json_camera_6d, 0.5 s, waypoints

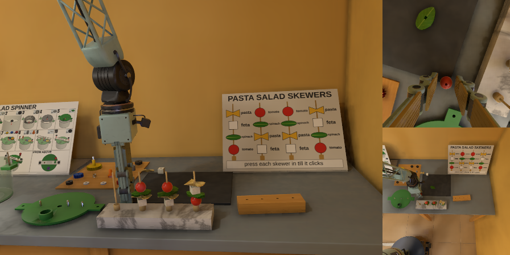R -188 190 935, 7 98 21, 3 21 -98, 40. Base. Camera 404, -6 -98 -21
{"arm": {"position": [-0.188, 0.190, 0.935], "rotation": [0.997, -0.071, 0.016, 0.030, 0.207, -0.978], "gripper": 0.040}, "base": [0.000, 0.000, 0.000]}

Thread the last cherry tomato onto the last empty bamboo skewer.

{"arm": {"position": [-0.188, 0.190, 0.935], "rotation": [0.997, -0.074, 0.028, 0.043, 0.207, -0.977], "gripper": 0.000}, "base": [0.000, 0.000, 0.001]}
